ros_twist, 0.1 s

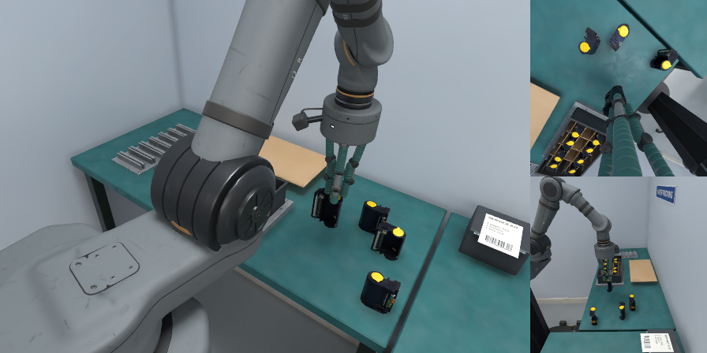R 556 -44 169, 0 0 -100, -21 -98 0, 21. Base. Camera -7 -240 613, 68 45 -58, 57 -82 4

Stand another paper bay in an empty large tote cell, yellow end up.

twist: {linear: {x: -0.018, y: 0.224, z: 0.040}, angular: {x: 0.03, y: -0.02, z: 0.11}}
gripper: {position: 0.017}
cmd_vel: {linear: {x: 0.000, y: 0.000}, angular: {z: 0.00}}
